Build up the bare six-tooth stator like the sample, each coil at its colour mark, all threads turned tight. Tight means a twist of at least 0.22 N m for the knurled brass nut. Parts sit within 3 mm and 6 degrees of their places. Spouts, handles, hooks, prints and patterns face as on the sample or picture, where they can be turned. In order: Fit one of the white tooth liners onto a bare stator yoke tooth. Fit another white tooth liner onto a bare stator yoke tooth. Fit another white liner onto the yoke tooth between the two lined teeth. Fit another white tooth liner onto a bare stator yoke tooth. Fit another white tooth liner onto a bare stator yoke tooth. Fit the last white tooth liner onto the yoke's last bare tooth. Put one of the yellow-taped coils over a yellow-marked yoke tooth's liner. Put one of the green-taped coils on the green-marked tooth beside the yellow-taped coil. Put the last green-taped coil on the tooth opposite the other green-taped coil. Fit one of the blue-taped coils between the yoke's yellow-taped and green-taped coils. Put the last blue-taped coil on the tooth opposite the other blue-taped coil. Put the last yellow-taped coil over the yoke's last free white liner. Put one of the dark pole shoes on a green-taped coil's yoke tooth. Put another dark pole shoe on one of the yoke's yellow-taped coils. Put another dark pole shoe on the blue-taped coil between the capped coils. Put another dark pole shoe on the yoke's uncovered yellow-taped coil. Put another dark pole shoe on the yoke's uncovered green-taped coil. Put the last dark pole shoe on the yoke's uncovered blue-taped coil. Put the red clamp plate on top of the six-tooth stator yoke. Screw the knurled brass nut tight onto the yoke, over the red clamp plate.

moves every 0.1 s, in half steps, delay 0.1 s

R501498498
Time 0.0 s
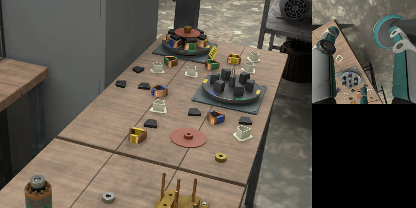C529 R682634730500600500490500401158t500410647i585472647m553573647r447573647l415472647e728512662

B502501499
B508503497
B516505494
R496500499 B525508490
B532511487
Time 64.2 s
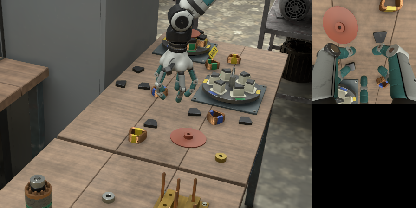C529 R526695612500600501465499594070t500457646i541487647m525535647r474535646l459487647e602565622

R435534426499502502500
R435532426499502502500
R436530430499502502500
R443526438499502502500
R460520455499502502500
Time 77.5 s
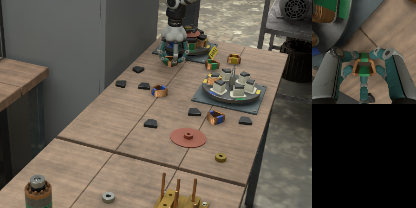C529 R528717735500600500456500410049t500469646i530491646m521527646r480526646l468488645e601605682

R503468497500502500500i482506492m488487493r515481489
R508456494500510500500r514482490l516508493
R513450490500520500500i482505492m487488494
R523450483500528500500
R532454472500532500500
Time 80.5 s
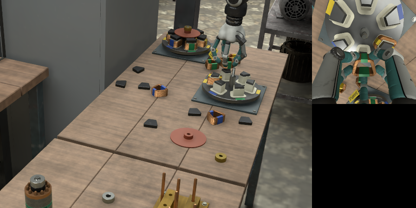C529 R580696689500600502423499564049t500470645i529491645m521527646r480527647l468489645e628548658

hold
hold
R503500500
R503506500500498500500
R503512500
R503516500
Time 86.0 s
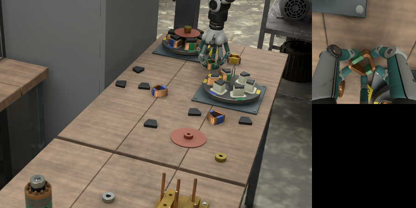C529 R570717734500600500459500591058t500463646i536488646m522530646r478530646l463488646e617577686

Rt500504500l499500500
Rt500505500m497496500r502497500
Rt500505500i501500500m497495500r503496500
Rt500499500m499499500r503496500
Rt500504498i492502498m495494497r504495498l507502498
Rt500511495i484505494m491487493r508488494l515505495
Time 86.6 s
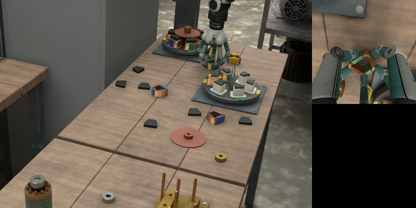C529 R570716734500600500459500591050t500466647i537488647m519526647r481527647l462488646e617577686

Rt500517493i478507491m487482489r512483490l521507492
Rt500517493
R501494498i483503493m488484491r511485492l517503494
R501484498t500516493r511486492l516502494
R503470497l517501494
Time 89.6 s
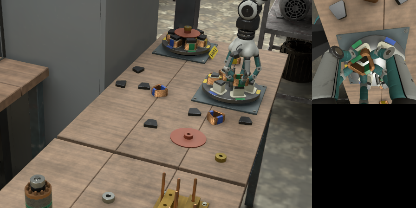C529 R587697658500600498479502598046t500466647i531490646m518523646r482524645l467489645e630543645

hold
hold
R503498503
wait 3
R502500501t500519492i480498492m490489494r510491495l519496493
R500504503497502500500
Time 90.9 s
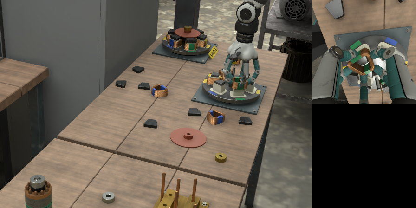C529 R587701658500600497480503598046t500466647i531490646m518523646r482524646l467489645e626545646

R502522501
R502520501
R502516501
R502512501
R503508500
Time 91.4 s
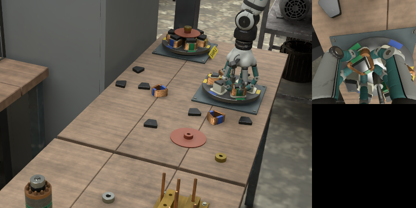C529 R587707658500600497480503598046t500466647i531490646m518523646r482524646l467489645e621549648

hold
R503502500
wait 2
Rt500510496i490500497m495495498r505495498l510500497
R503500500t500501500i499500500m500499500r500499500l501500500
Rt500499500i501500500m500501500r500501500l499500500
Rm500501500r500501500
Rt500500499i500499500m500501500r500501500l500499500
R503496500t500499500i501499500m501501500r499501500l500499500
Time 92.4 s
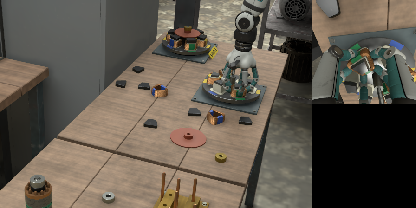C529 R587708658500600497480503598050t500464647i533490646m518525647r481526646l465490646e620550649

R504476501t500496500i504497500m503504500r497504500l496497500
R504452501t500495500i506497500m505507500r496506500l494497500
R503436500t500497500
R501432498t500500499i502500501l498499501
R497440492500494500500t500498500i503499501m503504500r497504501l497499501
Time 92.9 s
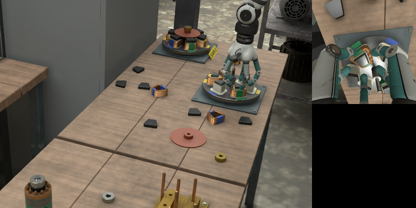C529 R587699658500600497480503598062t500459647i538487646m522530647r478531646l460487646e628544646

R488452480500488500500l498500500
R476474461500482500500l499500500
R466496442500478500500r499501500l501500500
R459518431500476500500
R456532428502476501500
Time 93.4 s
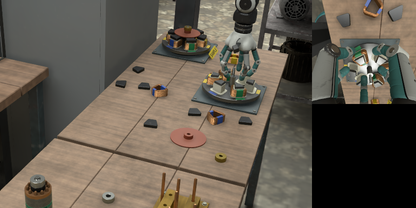C529 R582689650500600498467502595069t500457647i541487647m525534647r475534647l458486647e634540639

R457542427502478501500
R457548427502478501500
R459552431500476500500
R464550438499478502500
R475542455500482503500
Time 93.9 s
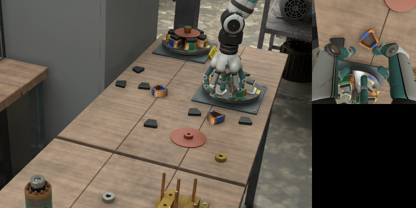C529 R569702629501600500447500585069t500457647i541487647m525534647r475535647l459486647e618549630

R486532473500486503500
R495518488499492502500
hold
hold
hold
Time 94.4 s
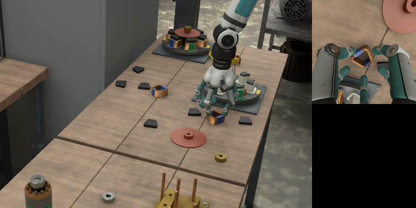C529 R565709622500600500438500579069t500457647i541487647m525534647r475535647l459486647e611556626

hold
R503508503
R503520503500498500500
R502526501
R503526500t500502500i498501500m499499500r501498500l502501500
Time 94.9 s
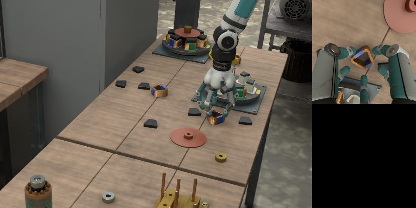C529 R565711622500600500438500578069t500457647i541487647m525534647r475535647l459486647e609557626

R503520500l501501500
R502512501t500506498i492503498m495494498r505493498l507503498
R502504501t500502500i498501500m499499500r501499500l501500500
Rt500503499i496501499m498497499r502497499l503501499
Rt500506499i492502498m495493498r505493498l508502498
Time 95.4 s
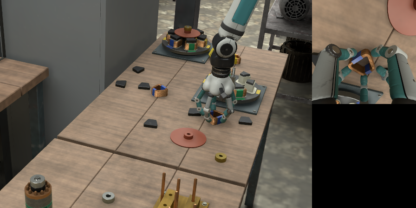C529 R565717622500600500437500578060t500462646i536489646m522531646r478530646l463488646e606560626

Rt500502500i498501500m499499500r501498500l502500500
Rt500503501i501499501m499498501r502498501l498499501
Rt500502501m499499502r498503501
Rt500503501i501499500
Rt500499500m497496500r499502500
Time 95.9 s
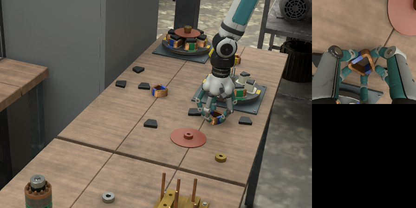C529 R565716622500600500438500578053t500466646i535489647m520528646r480528646l463488646e606560626

Rt500499500m497495500
Rt500505498i494502498m496495497r504495498l506502498
Rt500512496i486505495m492489494r509488495l514505496
Rt500517493i479507491m488484490r513482491l521507492
R503496503i482505493m489483491r511485493
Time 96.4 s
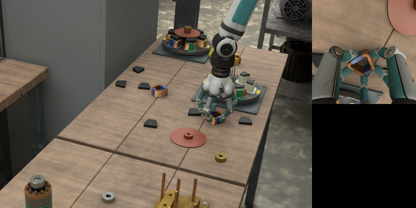C529 R565717622500600500438500578048t500467646i532491645m517525646r481526645l465490646e606560626

R503484503t500516493r510486493l518504493
R502468501500502500500i484502494l518502493
R503456505500510500500
R505452512500520500500
R506452524499530502500
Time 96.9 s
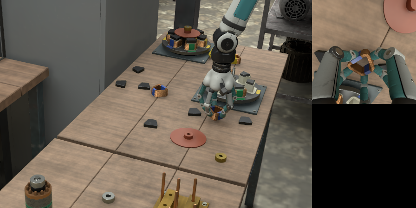C529 R565711623500600500440500580046t500467646i531492645m517524645r482525645l466491645e610557626

R507456532499536502500
R510460538500538500500
R509462539500538500500
R509466539500538500500i484501494m489485492l518501493
R510468540500538500500
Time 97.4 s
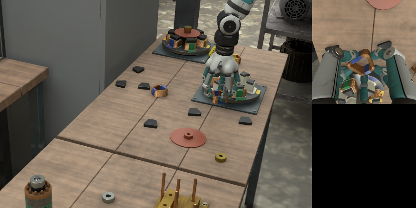C529 R566700631499600500469500595046t500467646i531492645m517524645r482525645l466490645e618549631

R510472540500538500500
R509476542500538500500
R509480542500538500500
R509482539500538500500t500517493i483500493r510488493l518500493
R509488539500538500500
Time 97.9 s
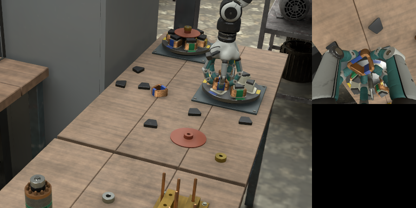C529 R568693642499600500506500600046t500466646i531491645m517524645r482525645l466490645e624545636

R510492540499538502500
R510494540499538502500
R510498540500538500500
R507502541500538500500
R507506541500538500500m490486493r510488494l519500493
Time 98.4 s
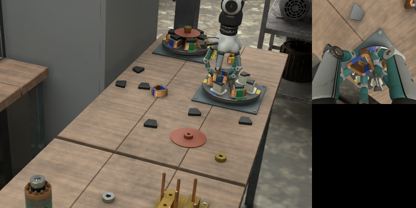C529 R570692653499600499542501591046t500466646i531491645m517524645r482525645l466490645e627544641

R509512539500538500500
R510516535498536499500
R508514525498532499500
R505512515500524500500
R505506507502512501500i482499494m490487493r510489494l519499493
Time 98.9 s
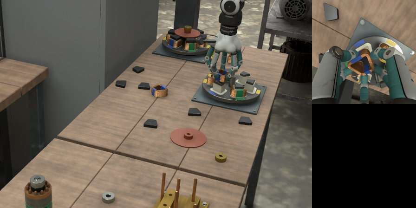C529 R572695662499600499570502571046t500466646i531491645m517524646r482525645l466490645e624546646

R503500503
hold
hold
R500500503499500502500
R500504503
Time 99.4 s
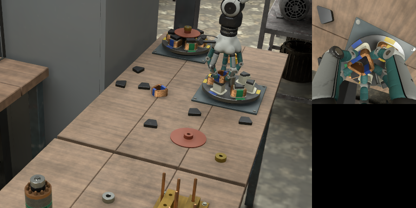C529 R572697663499600499574502567046t500466647i531491645m517524646r482525645l466490645e624547647

R502510504
R503516503
R502520501
R503520500
R503520500t500518492i481499492m490488493r509490494l519498492
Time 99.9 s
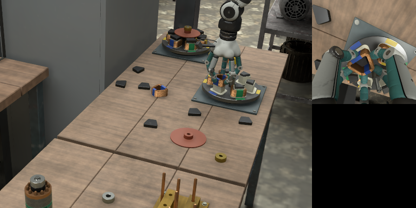C529 R572701663498600499574502567046t500466647i531491645m517524646r482525645l466490645e621549648

R502524501
R502522501
R502516501
R502510501
R502508501
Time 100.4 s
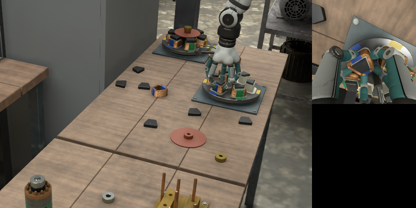C529 R572707663498600499574502567046t500466647i530491645m516524645r482525645l466489645e617553650

R502506501m492488494r509490495l520498493
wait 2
Rt500509497i491500497m497494498r504495498l510500497
R502498501t500501500i499500500m500500501r499500500l501500500
Rt500499500i501500500m500501500l499500500
Rm501500500r499500500
Rt500499500i501499500m501500500r499500500l500499500
R503496500m502501500r499501500l500499500
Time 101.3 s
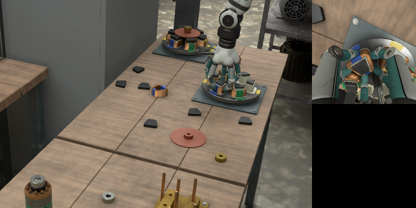C529 R572708663498600499574502567049t500464647i532491645m515526646r482527645l463489646e616553650

R503476500t500496500i504498500m504503500r498503500l497498500
R502452501t500496499i504497499m504503499
R503436500t500498500i503498500l497498500
R503430500m503504501r498502501
R490434502498494499500t500497500i504498501m505506501r496505501l496499500
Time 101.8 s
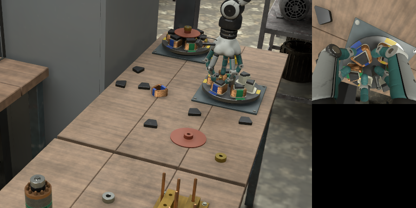C529 R572697663498600499574502567057t500460647i536489645m519529645r480530645l460487646e622548648

R475446502500488497500i504498501m505505501r495505501l497499501
R449466501501482498500i504498501l498500501
R429486500500478500500l500500501
R415506501500478500500m501501500l502501500
R409520502500478500500
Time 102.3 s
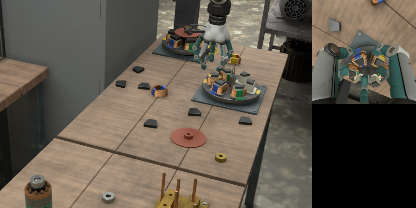C529 R559687663499600499563502577068t500457647i540487646m524534646r475534646l457486647e624546645

R409532502502478501500
R409540502502478501500m501500500
R409544502502478501500
R409548502502476501500
R413548500500476500500
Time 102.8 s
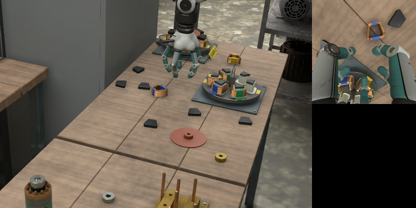C529 R533698664500600500545500589069t500457647i540487646m525535646r475535646l459487647e606562647

R422546502499478502500
R443538502500482503500
R467528501500486503500
R487512500
R499502502
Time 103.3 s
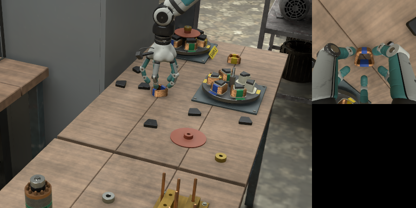C529 R516709664500600500529500596069t500457647i540487646m525534646r475535646l459487647e594581647

hold
R503498503500500500500
hold
R503500500
R503508500
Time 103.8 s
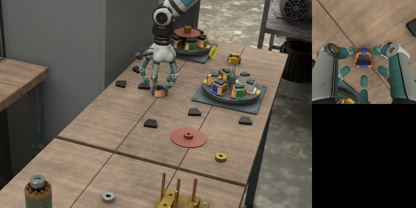C529 R516709664500600500529500596069t500457647i540487646m525534646r475535646l459487647e593581648

R503520500
R502526501
R502526501t500502500i499500500m499499500r500499500l502501500
R503520503t500501500
R504512501t500505499i493502499m496494499r504494499l507502499
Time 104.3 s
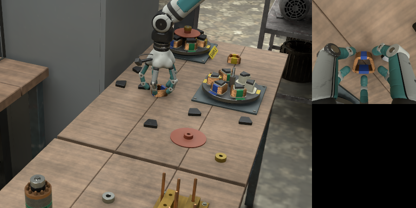C529 R516715663500600500529500596068t500458647i540487646m525534646r475534646l460487647e592585648

Rt500501500i499500500m499499500r500500501l501500500
R502500501i499501500m499499500r501500500l501500500
Rt500505499i494502498m496494498r504495498l507502498
Rt500501500i500500501m500500501r501499500l501500500
Rt500503501i497501501m498498501r502497501
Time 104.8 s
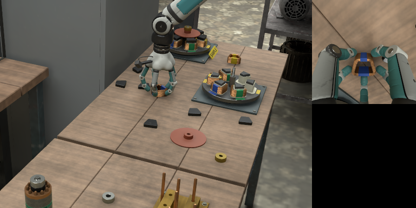C529 R516717664500600500529500596058t500462646i535489645m522530646r478530645l465488646e591586648

Rt500503501i498501501m501502501r501498501l498500501
Rt500504500i496502500
Rt500506500i495502500r503496500
Rt500505500i495501500r503496500
Rt500501500i495501500
Rt500505498i493502497m495493498r504494497l508502498
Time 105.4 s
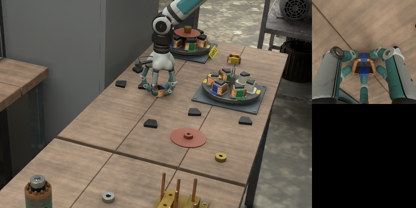C529 R516717664500600500529500596054t500468647i531490647m523531647r480528647l463488647e591586648

Rt500511495i486505493m490486494r509487493l516505494
R503494500t500516493i479507490m486482491r513482490l522507491
R503478500m488485492l518507492
R504462501i481505491m488487493r514481489l516508493
R515450505t500513494r513482490
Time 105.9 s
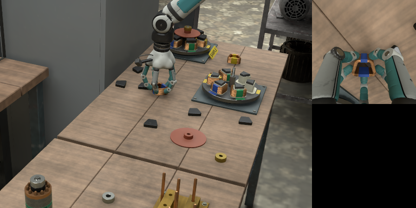C529 R516714663500600500529500596049t500470646i529491646m521526645r480527646l469488645e592585648

R528444508500498500500l515509493
R548440515m488488493
R568440519501498498500
R581440522501498498500
R588444523m487488493l514510493
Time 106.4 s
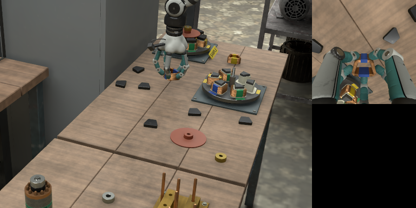C529 R528699667500600500528500596049t500470646i529491646m521526645r480527646l469488645e600570648

R588448523500498500500
R588450523500496497500
R587456524
R587464524501498498500
R588472523i482504492m486489494r514481490l514511494
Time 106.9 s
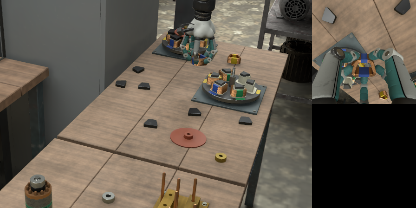C529 R552686673500600501525499597049t500470646i529492646m521526645r480528646l468489645e618552649

R587478521500498500500
R587488521500498497500
R587500524500498497500
R587512524
R586524523501496498500
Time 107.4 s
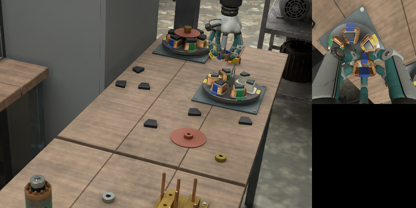C529 R576684679501600501523499597049t500471645i529492646m521527646r480528647l468489645e632542650

R582536520
R575544520t500512495i482503492m485489493r514480489l514512493
R556544514500498500500
R535538509
R516522503
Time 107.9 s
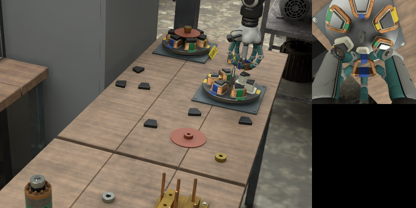C529 R595695684501600501521499598049t500471645i528492646m521527646r480528647l468489645e635542655

R506504500
hold
hold
R501502498501500498500
R500506497
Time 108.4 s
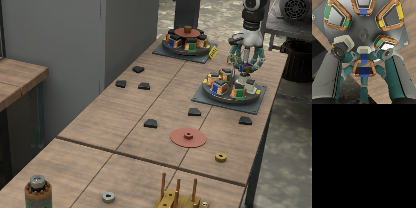C529 R596697684501600501521499598049t500471645i528492646m521527646r480528647l468489645e634544657

R500512497t500511495i483503492m484489492r514480488l514512493
R500516500
R502518501
R503518500
R503522500
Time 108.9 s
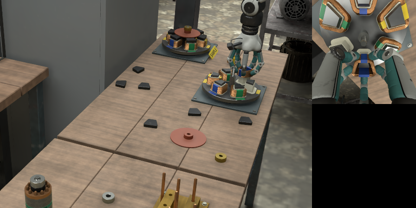C529 R595701684502600502521498598049t500471645i528492645m520527645r480528646l468489645e631546658

R503524500
R502520501t500510496i484502493m484490493l514513493
R503516500
R503512500
R503508500
